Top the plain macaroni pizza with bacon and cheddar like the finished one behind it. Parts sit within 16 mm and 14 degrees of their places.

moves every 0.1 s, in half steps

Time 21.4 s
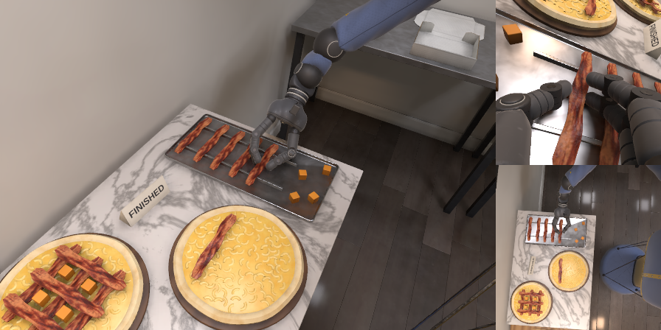C546 R522668413459559431409471530017t500480677i515519678m485520679e647547477

Rt500499499i500495500m500500499
Rt500502499i500499500m500497499
Rt500505498i500499499m500495498
Rt500508498i500499499m500493498
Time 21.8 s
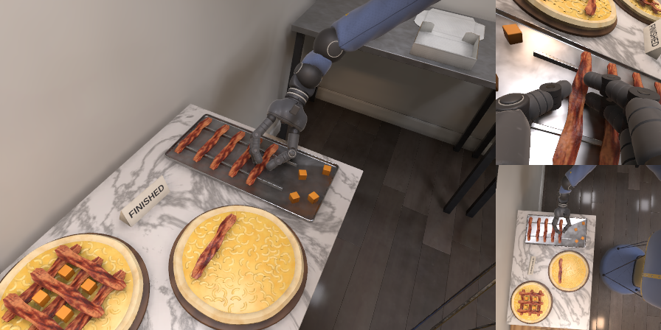C546 R522668413459559431409471530015t500480676i515516678m485520678e647547477

Ri500498499
Rt500506498
hold
hold
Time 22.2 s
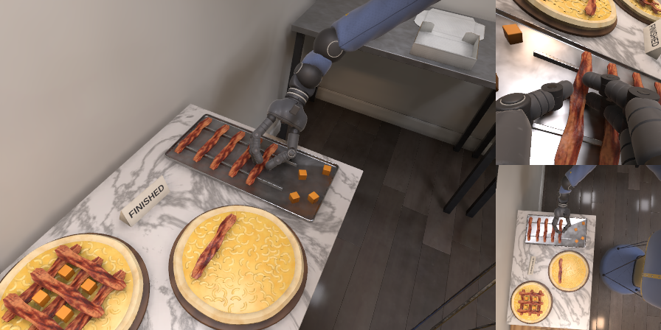C546 R522668413459559431409471530013t500482676i515514677m485520679e647547477

R500474496t500504499e500484504
R500450491
R497430473504500498500
R493428449506500498500
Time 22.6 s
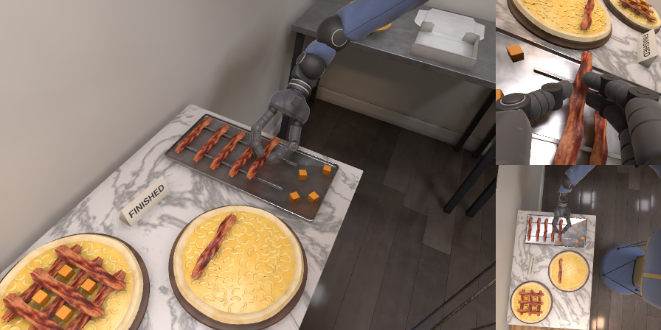C546 R521657409459560432409472530013t500482677i515514677m485520679e649542479

R484442424506500498500
R483464407e469494498
R480478400504500498500e461502495
R480484400506500498500e457510492
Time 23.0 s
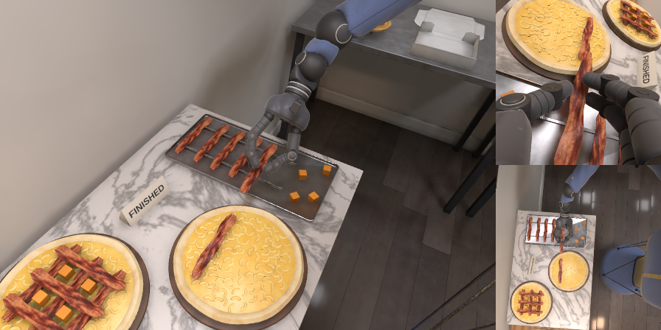C546 R517651390460563434409472529013t500482677i515514677m485520679e643540479

R482490399505500496500e452516490
R482492399506500498500e446520486
R483492396506500498500e443518485
R481494397506500498500e437520481
